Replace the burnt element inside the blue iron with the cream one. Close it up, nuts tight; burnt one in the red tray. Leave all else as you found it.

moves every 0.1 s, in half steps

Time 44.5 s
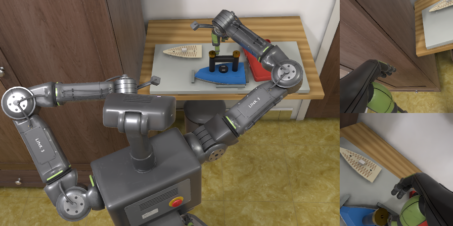C550 R532728528500600500505500600038t512519624i524572626m506572626r490540566l478539559e578692443 L449729451500600500544500410096t515512623i521394624m504394625r487393622l472396602e384675412

R459498514t502505500
R453498491t505502500
R464498468
R483498457t503494501
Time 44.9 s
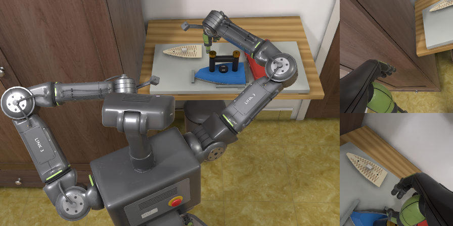C550 R524728526500600500504500600031t517526624i524572626m506572626r490540566l478539559e574687445 L448729451501600500544500410096t515512623i521394624m504394625r487393622l472396602e384675412

R510498457t500493501
R530498468t498494501
R541498489
R538498512t496500500
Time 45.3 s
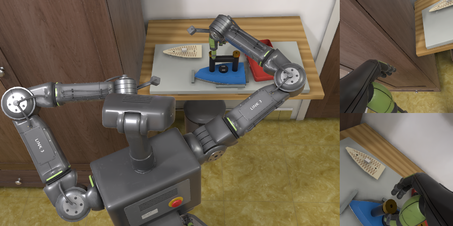C550 R530728521499600500505500600040t516517625i524572626m506572626r490540566l478539559e580693441 L449729451501600500544500410096t515512623i521394624m504394625r487393622l472396602e384675412

R523498531t497503500
R504498531t499504499i499498499m500499499
R480498489t501505500i500499500m500499500
R465496447t502505499
